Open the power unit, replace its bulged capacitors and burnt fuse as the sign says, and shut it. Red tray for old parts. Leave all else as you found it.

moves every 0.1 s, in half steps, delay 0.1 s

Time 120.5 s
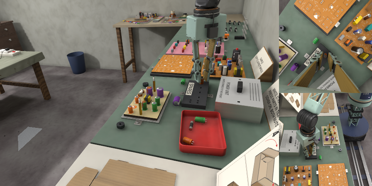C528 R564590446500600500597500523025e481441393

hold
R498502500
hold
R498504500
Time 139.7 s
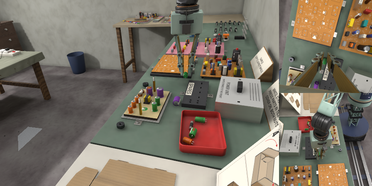C528 R551587459501600500598499482016e472436402

R525502455498444500500
R523504456500444500500
R518510465500452500500
R514522473498464498500
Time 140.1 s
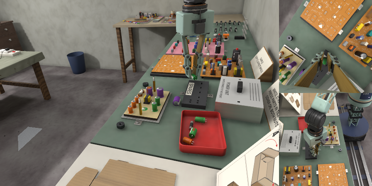C528 R555587450500600500598500522016e476435396

R510528484498480498500
R505526493500490498500
R502516498
R500510500
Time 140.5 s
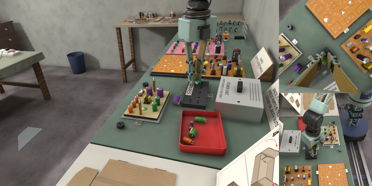C528 R557592448500600500594500535016e478437395

hold
hold
R500500500500500500510
hold
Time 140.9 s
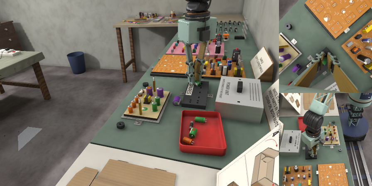C528 R557593448501600500594500535016e478438395

R500500500
hold
hold
hold
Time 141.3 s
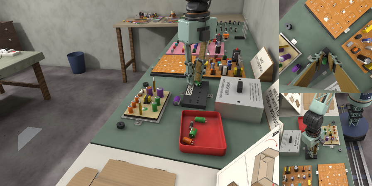C528 R557593448501600500594500535027e478438395

hold
hold
R500494500
R500486500498500500500
R500472498492496501500
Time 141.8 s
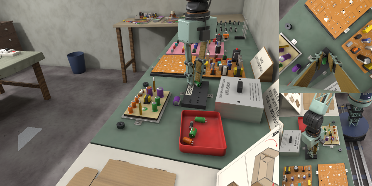C528 R557592448501600500594500535027e478438395

R500464498484494501500
R500470498467490497500
R501482496450486494500
R501496496435486488500
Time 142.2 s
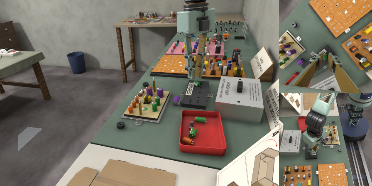C528 R557586447501599485591505540027e476438399

R503500491428490481500
R503500493429494473500
R503500493432496469500
R501502494440500467500
